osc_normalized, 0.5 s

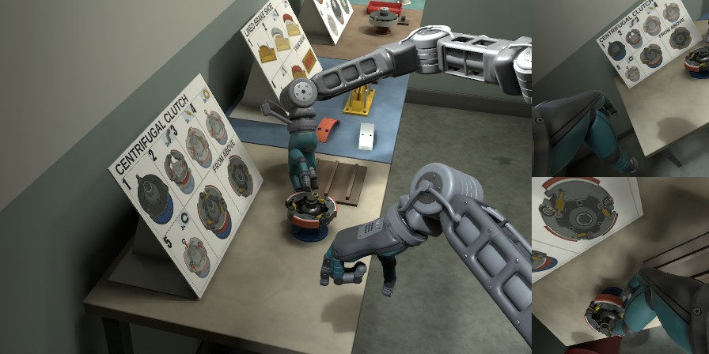R 496 -268 71, -10 97 -24, 2 -23 -97, 23, tips 15 21 125, 15 74 125, 6 43 74, -10 41 66. L 468 118 159, 0 0 -100, -95 30 0, 56, tips 15 2 124, 15 -95 126, 6 -44 74, -10 -40 66. Base. Camera 656 793 802, -6 -84 -55, -100 7 1

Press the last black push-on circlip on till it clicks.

[0.004, -0.027, -0.003, 0.240, 0.023, 0.000, 0.84, 0.000, 0.000, 0.000, 0.001, -0.007, 0.000, 0.000, 0.000, 0.000, 0.000, 0.000, 0.000, 0.000, 0.000, 0.000, 0.000, 0.000, 0.000, -0.17, 0.000, 0.000, 0.000, 0.000, 0.000, 0.000, 0.000, 0.000, 0.000, 0.000, 0.000, 0.000, 0.000, 0.000, 0.000]
